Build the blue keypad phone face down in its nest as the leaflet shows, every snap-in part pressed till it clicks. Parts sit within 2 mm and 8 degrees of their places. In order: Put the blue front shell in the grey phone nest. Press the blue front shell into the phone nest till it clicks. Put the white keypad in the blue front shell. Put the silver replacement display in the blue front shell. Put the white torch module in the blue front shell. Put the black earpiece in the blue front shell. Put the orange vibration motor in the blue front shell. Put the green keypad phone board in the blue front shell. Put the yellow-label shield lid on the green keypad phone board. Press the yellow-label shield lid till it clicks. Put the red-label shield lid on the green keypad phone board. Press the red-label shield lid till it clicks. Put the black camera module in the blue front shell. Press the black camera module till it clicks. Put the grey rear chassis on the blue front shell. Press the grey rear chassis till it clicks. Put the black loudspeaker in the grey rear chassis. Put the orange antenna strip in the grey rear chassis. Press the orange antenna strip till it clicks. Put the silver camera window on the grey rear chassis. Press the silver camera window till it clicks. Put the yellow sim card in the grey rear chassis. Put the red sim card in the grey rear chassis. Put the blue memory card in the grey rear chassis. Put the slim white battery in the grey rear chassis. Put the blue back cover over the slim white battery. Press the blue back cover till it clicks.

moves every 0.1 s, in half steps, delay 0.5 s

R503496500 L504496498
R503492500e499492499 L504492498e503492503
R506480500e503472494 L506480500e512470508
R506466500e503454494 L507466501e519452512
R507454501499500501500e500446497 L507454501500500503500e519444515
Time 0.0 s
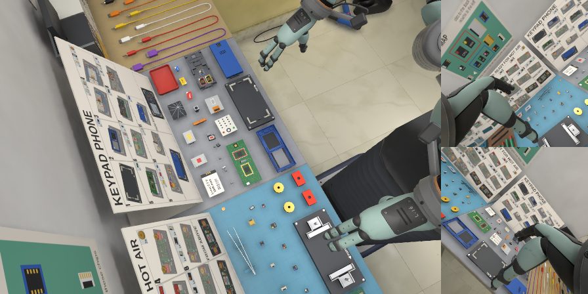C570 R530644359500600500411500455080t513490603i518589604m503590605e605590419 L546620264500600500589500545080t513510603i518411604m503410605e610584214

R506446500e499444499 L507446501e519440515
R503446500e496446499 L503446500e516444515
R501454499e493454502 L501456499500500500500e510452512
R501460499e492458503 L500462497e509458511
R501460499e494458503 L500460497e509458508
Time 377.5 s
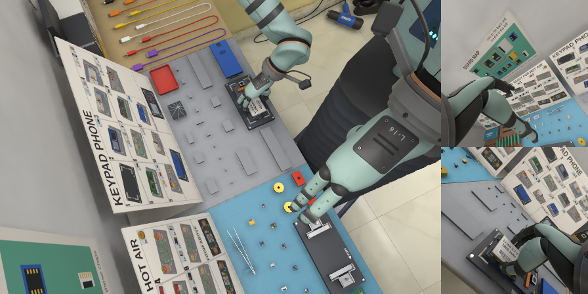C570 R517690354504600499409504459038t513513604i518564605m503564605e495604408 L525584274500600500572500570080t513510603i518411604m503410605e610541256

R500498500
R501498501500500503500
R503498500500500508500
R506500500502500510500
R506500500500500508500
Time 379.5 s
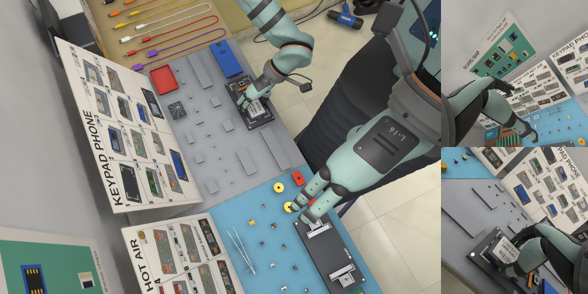C570 R517692354499600500409499459047t513509604i518568605m503569605e495608407 L525584273500600500572500570080t513510603i518411604m503410605e610541256

R503478500
R503486500
hold
R503496500
hold
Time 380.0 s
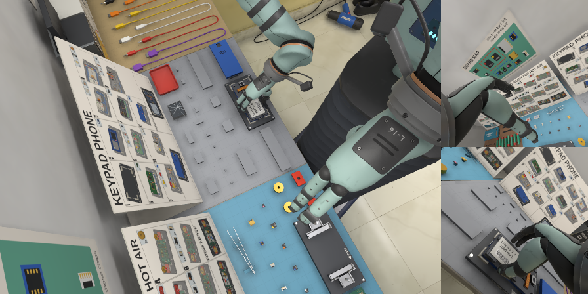C570 R517690354499600500409499459049t513508604i518570605m503570605e495606408 L525584273500600500572500570080t513510603i518411604m503410605e610541256

R502496504t500498500i500503500m500502500
R494498522t500492500i500509500m500508500e502482515
R484500542e506468535
R471502568e516452560
R462506590e528442579
R458504600e536436579
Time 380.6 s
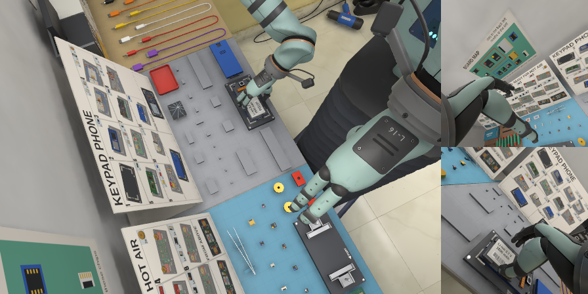C570 R517687354499600500409499459049t513508604i518570605m503570605e495605408 L525584273500600500572500570080t513510603i518411604m503410605e610541256

R457504601500500500500e540440566
R458506597
R460504591501500499500
R468502574
R480500549
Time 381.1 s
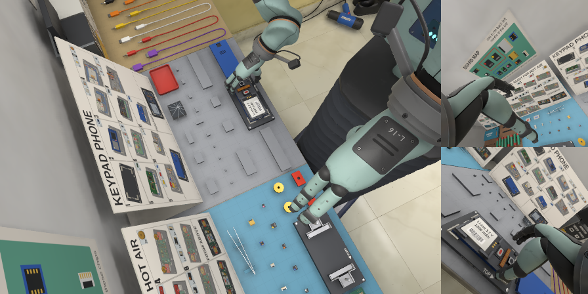C570 R509689371499600500409499459065t513500604i518579605m503578605e499595421 L525584274500600500572500570080t513510603i518411604m503410605e610541256

R491498524
R499498507
hold
hold
hold
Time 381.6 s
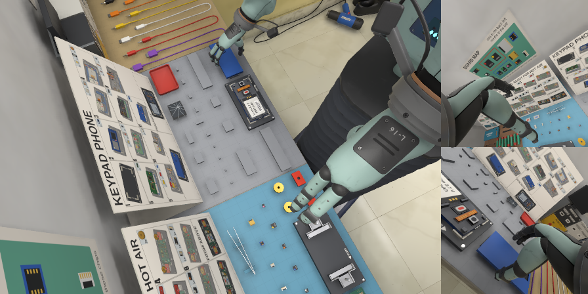C570 R499691395500600500409500459066t513500604i518579605m503578605e509582435 L525584273500600500572500570080t513510603i518411604m503410605e610541256

R503496500
R503500500
R501508499
R501512499
R501510499
R501508501
R503508500
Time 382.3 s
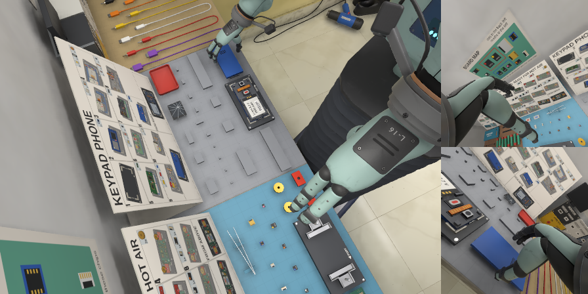C570 R498691397500600500409500459066t513500604i518579605m503578605e510580436 L525584273500600500572500570080t513510603i518411604m503410605e610541256

R503506500
R503502500
R503500500
hold
hold
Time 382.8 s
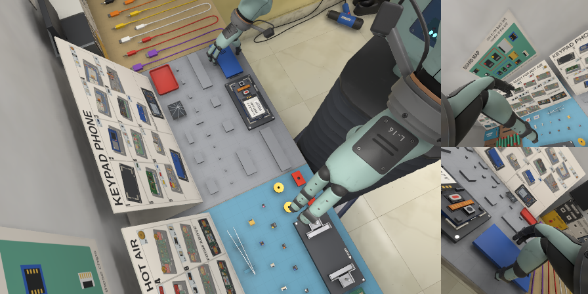C570 R498695397500600500409500459066t513500604i518579605m503578605e508583435 L525584273500600500572500570080t513510603i518411604m503410605e610541256

Rt500503500i500497500m500497500
Rt500506500i500494500m500495500
Rm500495500
Rt500505500i500495500m500495500
Rt500505500i500495500m500495500
Rt499500500i500495500m500495500
Rt500504500i500498500m500499500
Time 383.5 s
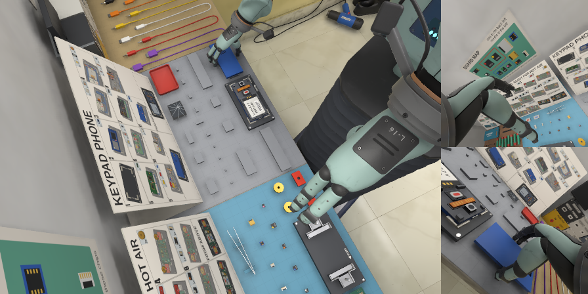C570 R498696397500600500409500459064t513501604i518578605m503578605e508585434 L525584273500600500572500570080t513510603i518411604m503410605e610541256

Rt501510500i500496500m500499500
Rt501517499i500493500m500498500
Rm500496500
Ri499490499m500494499
hold
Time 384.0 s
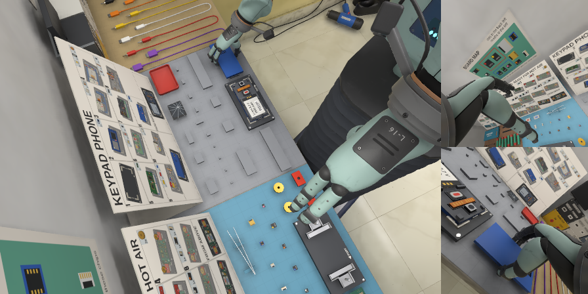C570 R498696396500600500409500459053t513505604i518571605m503571605e508585434 L525584273500600500572500570080t513510603i518411604m503410605e610541256

hold
R503486500
R504474498
R508464491
R513458480
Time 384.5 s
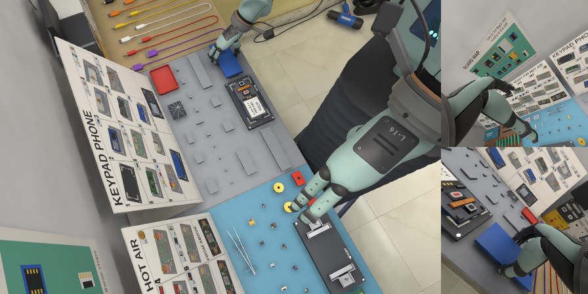C570 R498696396500600500409500459051t513508604i518571605m503572605e508585434 L525584273500600500572500570080t513510603i518411604m503410605e610541256

R520468464
R527486446
R533494428
R540496415
R544498413e455552443
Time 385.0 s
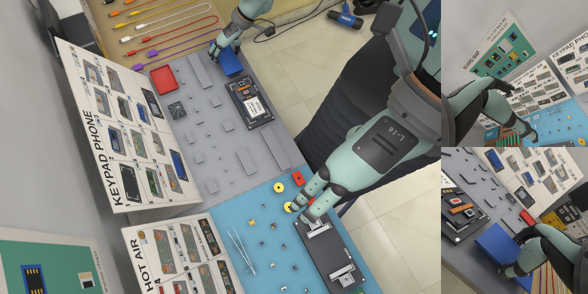C570 R498691396500600500409500459051t513507604i517571605m503571605e510581436 L525584274500600500572500570080t513510603i518411604m503410605e610541256

R543498417e459554435
R536498430e469550439
R530500446
R522506461
R517510472
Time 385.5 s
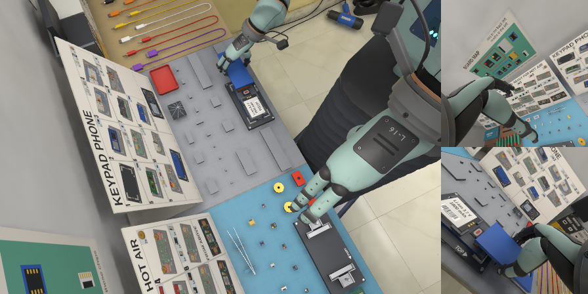C570 R505687379500600500409500459051t513507604i517571605m503571605e505587430 L525584273500600500572500570080t513510603i518411604m503410605e609541256

R511508485
hold
hold
hold
R500498500500500497500
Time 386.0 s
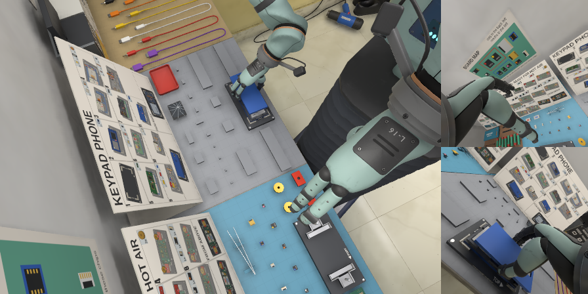C570 R514689362500600501409500459051t513507604i517571605m503571605e497599416 L525584273500600500572500570080t513510603i518411604m503410605e610541256

R499498499500500494500
R500496500500500494500
R500498500501498496500
hold
R501500501
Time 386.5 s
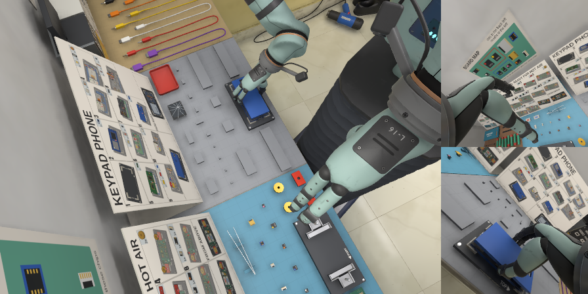C570 R515690360500600500409501459051t513507604i517571605m503571605e496602414 L525584274500600500572500570080t513510603i518411604m503410605e610541256

R501500501
R503500500t499515499i500490500
R504498498
R507498498
R506498500500500503500
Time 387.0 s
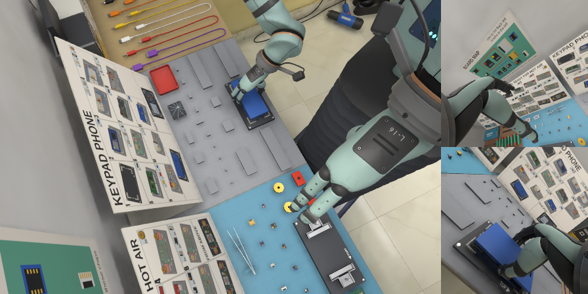C570 R514690360504600501409504458051t513507604i517571605m503571605e496600414 L525584273500600500572500570080t513510603i518411604m503410605e610541256

R504498498499500504500
R504500498500502506500
R504502501500502506500t502515498i500491499
R504502501
R501504501500500503500t502511500i500493500m500496500
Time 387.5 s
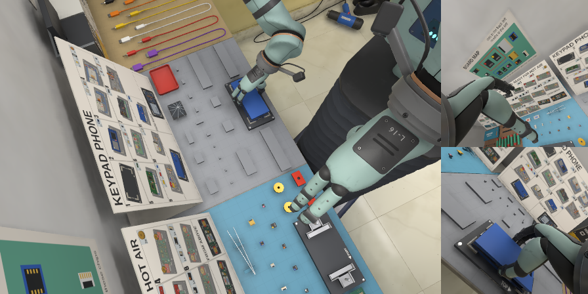C570 R514691359504600501409504458051t511507605i518570606m503571605e496601414 L525584273500600500572500570080t513510603i518411604m503410605e610541256

R501504501t500504500i500498500m500499500
Rt499500500i500501500m500501500
Rt500499500i500501500
Rt500498500i500502500m500502500
Rt500498500i500502500m500503500
